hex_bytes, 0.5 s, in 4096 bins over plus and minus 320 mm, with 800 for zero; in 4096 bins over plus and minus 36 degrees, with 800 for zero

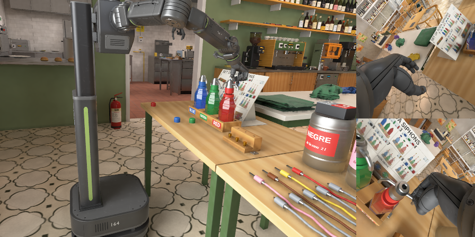R 287 143 1128, 0 100 0, 83 -1 55, 0, tips 17 37 67, 14 43 105, 5 36 62, -9 34 56, -19 32 50. L -6 -82 1775, 0 100 -1, -100 0 5, 44, tips 13 -11 104, 20 -68 106, 6 -67 105, -9 -34 56, -18 -33 50. Base. Camera 1123, 1 28 96, 100 -5 0

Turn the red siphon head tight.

92E737802800800800FFF8008008008008008008008008008008008008008008008028007FF800800800735800800800800800800800800800800800800800800800800800800
